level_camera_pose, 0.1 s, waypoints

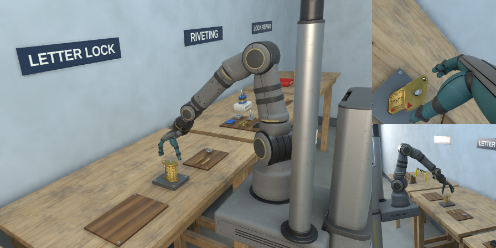R -95 482 1074, 0 100 0, -81 0 58, 76, tips 13 -4 105, 20 85 105, 6 84 105. Base. Camera 595, -2 32 95, 100 7 0
R476620518500600500419500558076t500500500i500500500m500500500 B500500500

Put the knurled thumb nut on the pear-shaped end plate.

R481616526500600500412500547070t500503500i500497501m500497500
